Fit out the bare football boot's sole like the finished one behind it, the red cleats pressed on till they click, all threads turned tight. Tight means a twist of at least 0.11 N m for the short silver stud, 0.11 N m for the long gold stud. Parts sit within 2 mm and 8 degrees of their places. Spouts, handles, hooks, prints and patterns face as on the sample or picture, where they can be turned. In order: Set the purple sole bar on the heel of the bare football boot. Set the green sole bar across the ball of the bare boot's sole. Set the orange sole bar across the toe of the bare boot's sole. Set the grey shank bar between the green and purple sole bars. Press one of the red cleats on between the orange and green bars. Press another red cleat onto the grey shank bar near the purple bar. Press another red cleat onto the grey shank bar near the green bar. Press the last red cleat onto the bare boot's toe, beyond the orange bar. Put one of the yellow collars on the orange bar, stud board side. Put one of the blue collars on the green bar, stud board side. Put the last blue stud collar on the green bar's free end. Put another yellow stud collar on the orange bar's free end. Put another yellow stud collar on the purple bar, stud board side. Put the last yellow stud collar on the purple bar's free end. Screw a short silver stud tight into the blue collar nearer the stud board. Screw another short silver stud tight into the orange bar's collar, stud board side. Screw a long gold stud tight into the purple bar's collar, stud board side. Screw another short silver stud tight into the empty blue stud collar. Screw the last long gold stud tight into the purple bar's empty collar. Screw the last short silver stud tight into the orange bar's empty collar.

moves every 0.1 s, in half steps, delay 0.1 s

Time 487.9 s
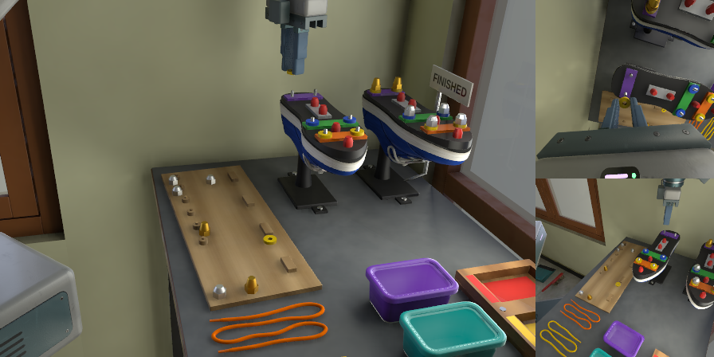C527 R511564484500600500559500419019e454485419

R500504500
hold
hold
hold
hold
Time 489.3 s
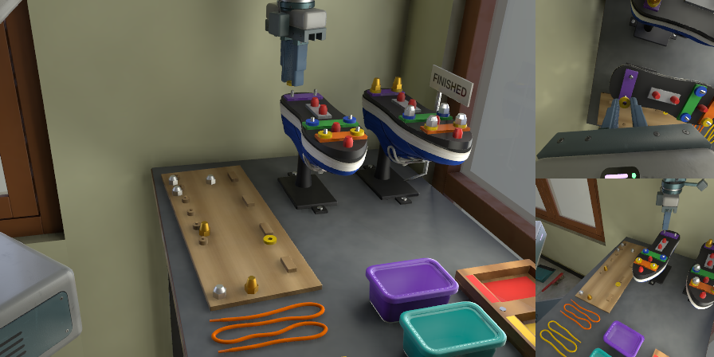C527 R511569484500600500559500419019e455486420

R500510500
R500510500
R500512500
R500512500
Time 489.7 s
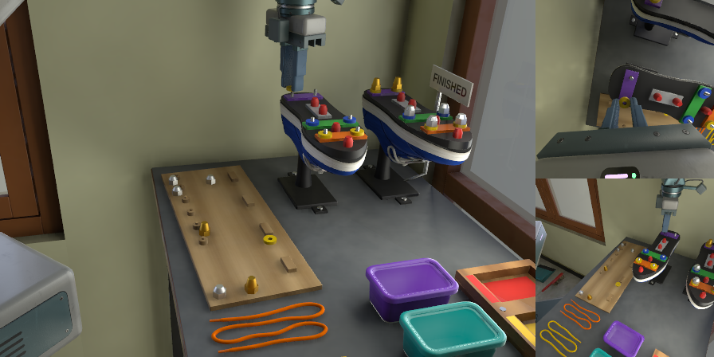C527 R511572484500600500559500419019e455487421

R500512500
R500510500
R500506500
hold
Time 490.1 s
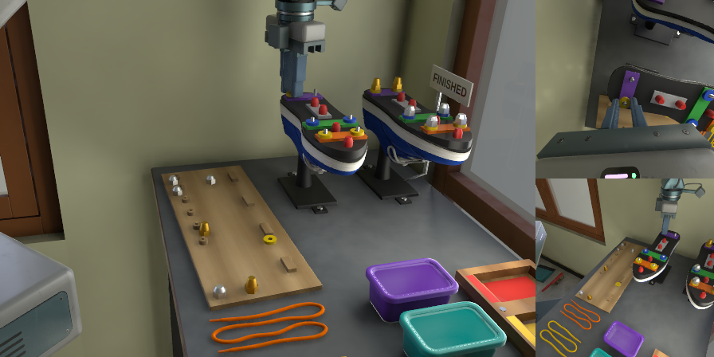C527 R511574484500600500559500419019e455488421

hold
R500500500500500500510
R500500500500500500508
hold
hold
